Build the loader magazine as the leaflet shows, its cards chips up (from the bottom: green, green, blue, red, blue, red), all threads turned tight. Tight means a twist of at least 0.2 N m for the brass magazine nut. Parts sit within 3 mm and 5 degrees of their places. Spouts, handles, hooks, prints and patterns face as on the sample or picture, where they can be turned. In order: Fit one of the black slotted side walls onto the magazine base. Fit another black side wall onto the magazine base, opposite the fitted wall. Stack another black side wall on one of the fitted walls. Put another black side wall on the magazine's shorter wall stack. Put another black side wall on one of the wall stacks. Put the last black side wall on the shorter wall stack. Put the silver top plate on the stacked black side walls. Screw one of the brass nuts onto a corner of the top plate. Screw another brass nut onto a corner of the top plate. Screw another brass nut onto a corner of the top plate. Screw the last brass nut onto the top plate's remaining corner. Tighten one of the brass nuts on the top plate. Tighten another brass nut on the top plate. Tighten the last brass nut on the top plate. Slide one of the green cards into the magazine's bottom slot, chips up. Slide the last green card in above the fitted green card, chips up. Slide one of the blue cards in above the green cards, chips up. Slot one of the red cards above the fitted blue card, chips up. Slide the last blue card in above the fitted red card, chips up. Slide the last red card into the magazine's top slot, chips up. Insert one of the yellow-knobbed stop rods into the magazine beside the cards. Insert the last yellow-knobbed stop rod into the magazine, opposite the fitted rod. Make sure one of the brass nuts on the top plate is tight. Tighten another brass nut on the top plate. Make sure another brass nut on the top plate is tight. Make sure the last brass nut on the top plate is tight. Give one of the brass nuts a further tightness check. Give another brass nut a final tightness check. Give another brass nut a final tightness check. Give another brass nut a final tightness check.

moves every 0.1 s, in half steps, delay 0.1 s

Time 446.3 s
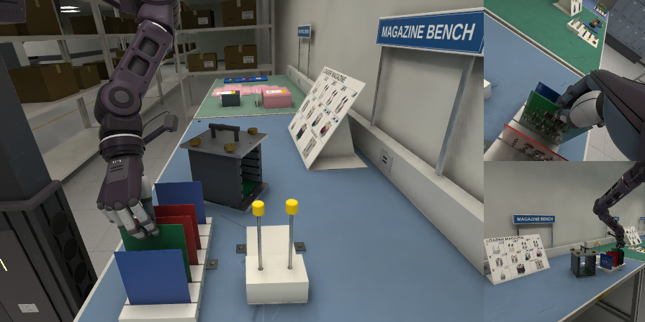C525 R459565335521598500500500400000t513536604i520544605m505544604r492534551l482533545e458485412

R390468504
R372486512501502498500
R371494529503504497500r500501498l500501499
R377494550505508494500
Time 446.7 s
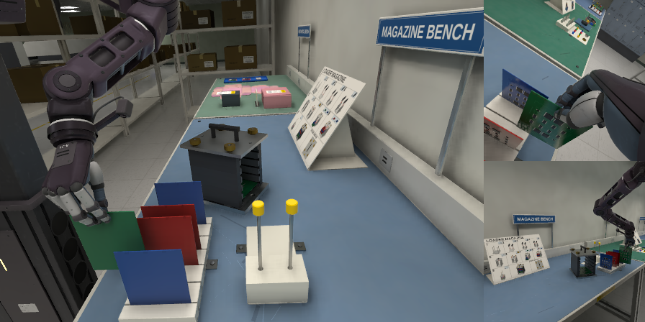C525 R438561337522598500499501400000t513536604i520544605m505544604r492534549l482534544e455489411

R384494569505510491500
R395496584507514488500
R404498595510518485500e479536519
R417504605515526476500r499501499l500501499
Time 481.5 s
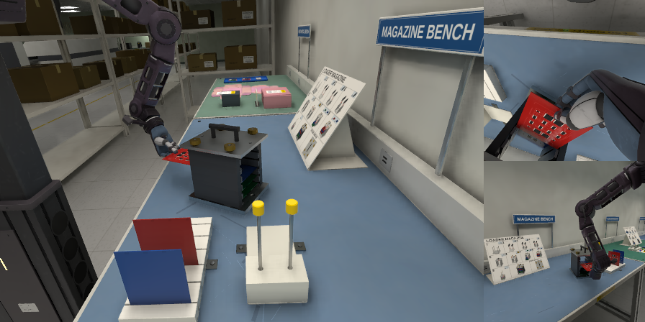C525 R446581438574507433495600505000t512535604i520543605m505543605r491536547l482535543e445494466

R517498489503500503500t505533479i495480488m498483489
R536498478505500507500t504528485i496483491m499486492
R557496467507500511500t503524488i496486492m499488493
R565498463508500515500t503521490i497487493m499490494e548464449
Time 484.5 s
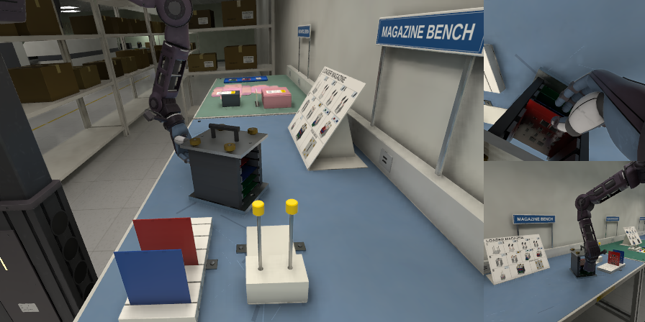C525 R463578428572521434483598512014t512526604i520553606m505553605r492534555l482532550e458483451

hold
hold
R499498502
hold
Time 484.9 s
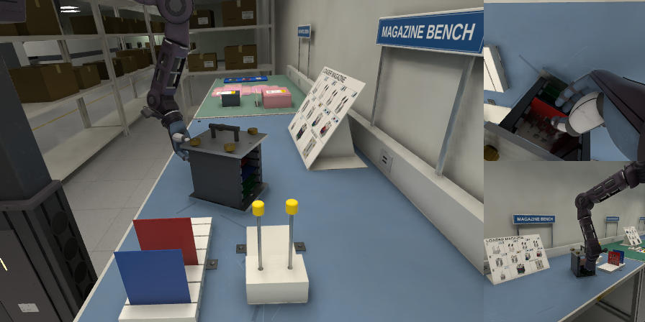C525 R463577427572521434483598512014t512526604i520553606m505553605r492534556l482532550e459482450

hold
hold
R508498494
R517498489499500502500
R523498485
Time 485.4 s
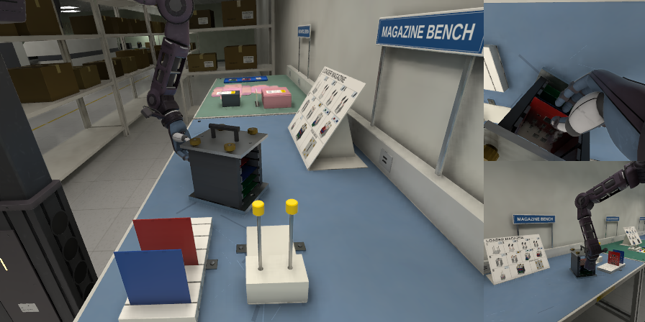C525 R464576427572521434483598512014t512526604i520553606m505553605r492534556l482532550e459482450

R520500488
R517500489
R516500490
R511498493
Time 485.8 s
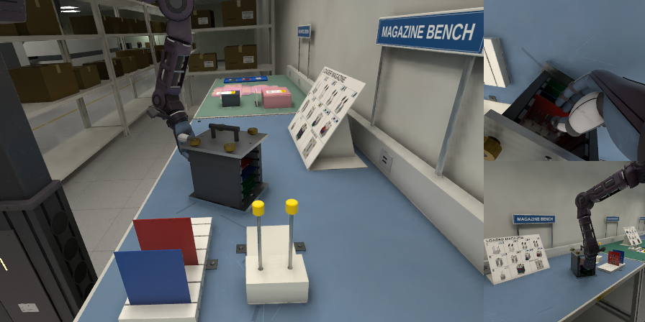C525 R468577424572521434482598511014t512526604i520553606m505553605r492534556l482532550e460481448

hold
hold
hold
R479498509i500499500
R459492518499498502500
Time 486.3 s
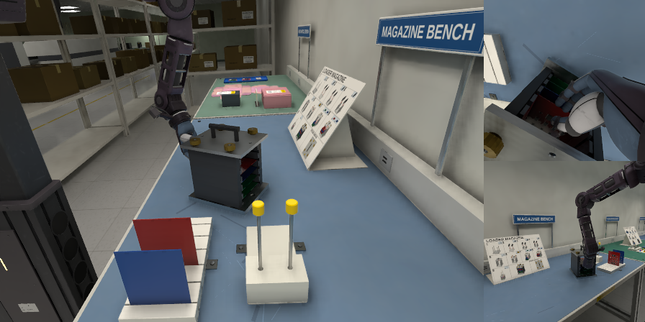C525 R469576424572521434482598511014t512526604i520553606m505553605r492534556l482532550e460480448

R433474517495490509500
R421450504489476519500
R418426476481460531500
R427416444475448542500
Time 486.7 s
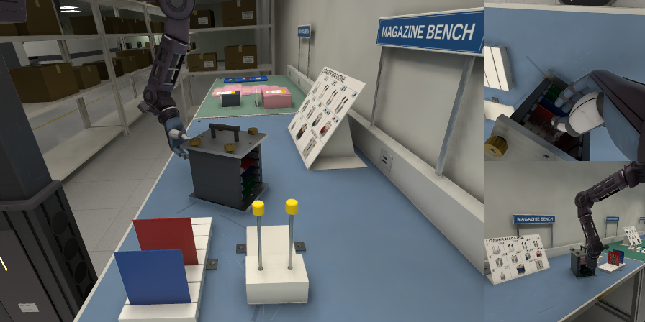C525 R457571426577524440473596505013t512526604i520552606m505553605r492534556l482532550e461478448

R445424410470438551500
R465442387468434554500
R489466370470436551500e514472436
R504486365470440548500e510480438
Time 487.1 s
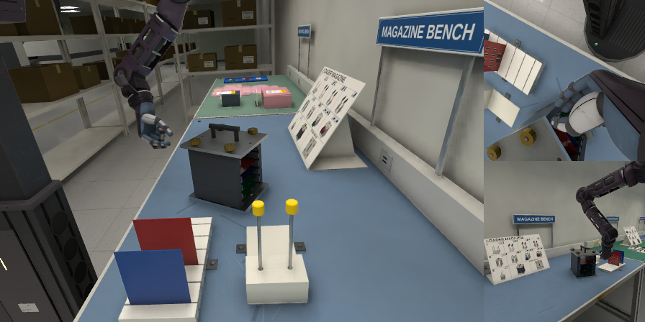C525 R448558410585542467449581472013t512526604i520552606m505553605r492534556l482532550e465470438

R517498365473444545500e505488447
R520504368474446543500e501500459
R523506367475446545500e497510466
R523506367474446543500e494518464
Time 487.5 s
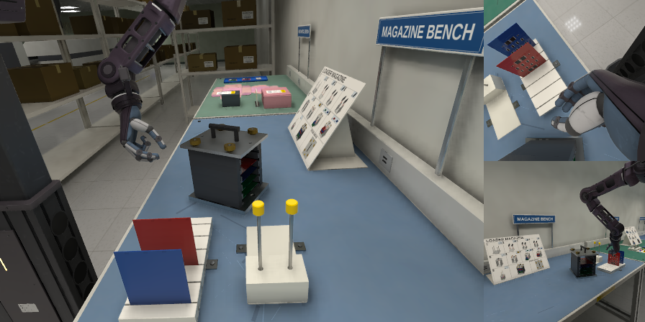C525 R451559385577562489445557439013t512526604i520552606m505553605r492534556l482532550e466470430

R523504367474448543500e491524464
R523506367474448543500e488530458
R526506367474446543500
R526506370474446543500
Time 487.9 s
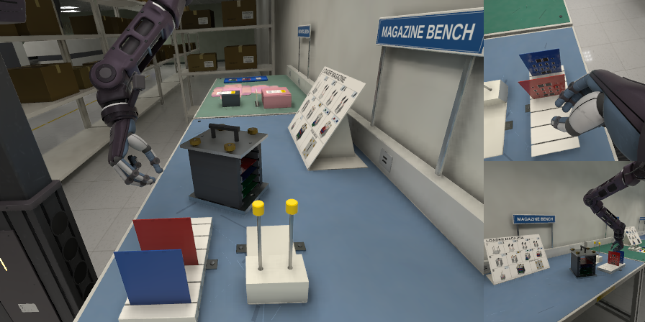C525 R455561360558581501458531415013t512526604i520552606m505553605r492534556l482532550e464476422

R525506372474446543500e471544444
R522506377475450542500
R522506387476454538500
R518506410483462530500
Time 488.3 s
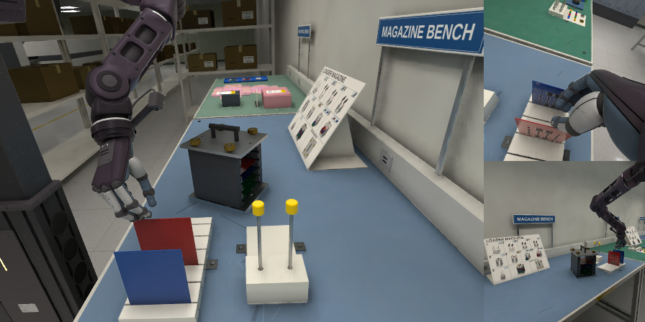C525 R460563336532595503486508401013t512526604i520552606m505553605r492534556l482532550e458484411

R511502447487476518500
hold
R499500502
hold
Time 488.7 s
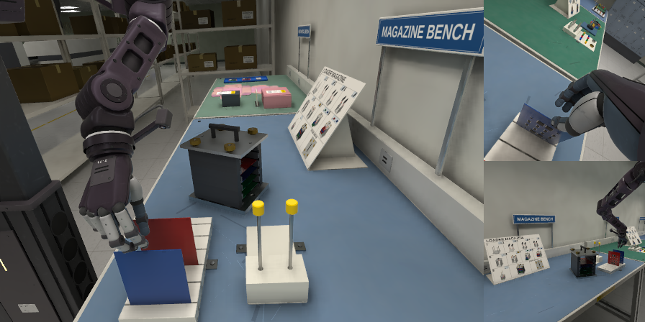C525 R461563326521598500499500400013t512526604i520552606m505553605r492534556l482532550e455487407

hold
hold
hold
R498500506
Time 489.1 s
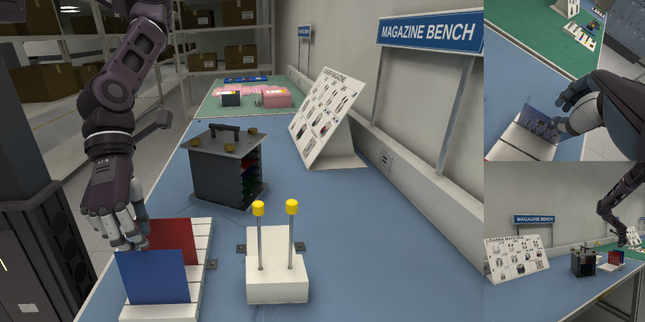C525 R461564326521598499499500400013t512526604i520552606m505553605r492534556l482532550e455487407

hold
hold
hold
R499516502
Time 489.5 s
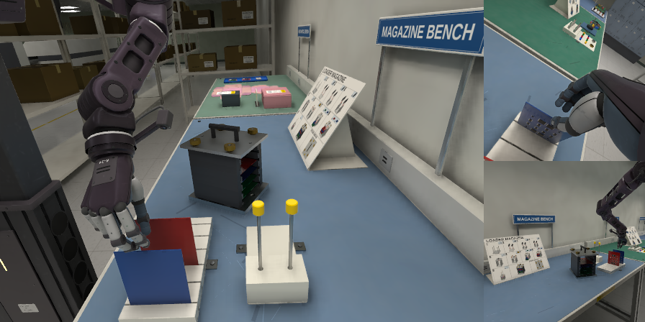C525 R461564326521598499499500400013t512526604i520552606m505553605r492534556l482532550e455487407

R499534502502498501500
R497546503
R496540502
R497524503
